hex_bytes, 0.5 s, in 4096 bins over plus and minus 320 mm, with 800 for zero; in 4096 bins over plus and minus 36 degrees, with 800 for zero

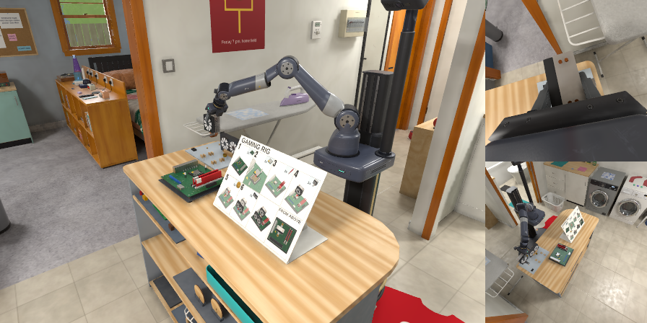R -183 489 1652, -39 78 49, 80 2 60, 52. Base. Camera 666, -1 42 91, 100 2 0

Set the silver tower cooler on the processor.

78F6946338148007CF9E7800800800
